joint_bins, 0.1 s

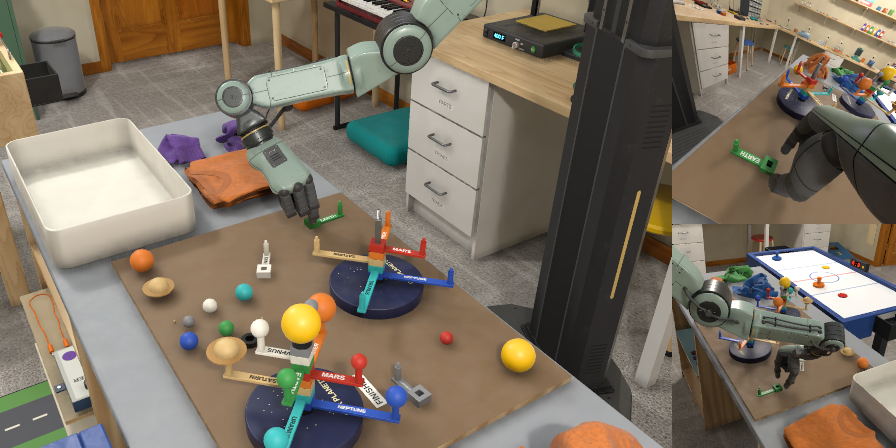R joints 2 38 42 29 -107 -108, 567 58 813, -24 -10 -97, -39 92 0, 22, tips 19 28 149, 20 85 150, 8 52 89, -13 48 80. Torso joints 710. Base. Camera 691 1274 1543, -13 -84 -53, -99 16 0

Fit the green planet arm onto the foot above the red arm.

129 126 128 127 129 126 47 128 128 128 128 128 128 128 128 128 128 128 128 128 128 128 128
